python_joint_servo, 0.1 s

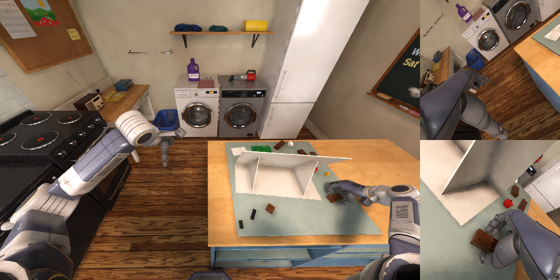R joints 75 54 -44 38 69 -68 -70, 440 -623 893, 0 1 -100, 98 20 0, 41, tips 15 19 124, 24 75 125, 6 75 125, -10 40 66, -21 40 60. L joints 41 70 -64 108 45 -97 48, 514 161 1139, 0 0 -100, -100 0 0, 96, tips 15 12 123, 21 -106 124, 4 -106 125, -13 -107 122, -28 -104 102. Torso joints 685. Base. Camera 118 -3 1554, 75 -1 -66, -1 -100 0
right.servo_j([1.313, 0.936, -0.762, 0.672, 1.202, -1.194, -1.217])
right.gripper.move(0.041)
right.move_thumb(0.015, 0.019, 0.124)
right.move_index(0.024, 0.075, 0.125)
right.move_middle(0.006, 0.075, 0.125)
right.move_ring(-0.010, 0.040, 0.066)
right.move_little(-0.021, 0.040, 0.060)
left.servo_j([0.715, 1.216, -1.110, 1.878, 0.791, -1.698, 0.833])
left.gripper.move(0.096)
left.move_thumb(0.015, 0.012, 0.123)
left.move_index(0.021, -0.106, 0.124)
left.move_middle(0.004, -0.106, 0.125)
left.move_ring(-0.013, -0.107, 0.122)
left.move_little(-0.028, -0.104, 0.102)
torso.move(0.685)
base.move(0.000, 0.000, 0.000)

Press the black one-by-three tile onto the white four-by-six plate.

right.servo_j([1.314, 0.937, -0.762, 0.674, 1.201, -1.196, -1.216])
right.gripper.move(0.033)
right.move_thumb(0.015, 0.023, 0.124)
right.move_index(0.024, 0.070, 0.125)
right.move_middle(0.006, 0.070, 0.125)
left.servo_j([0.715, 1.217, -1.109, 1.880, 0.791, -1.699, 0.834])
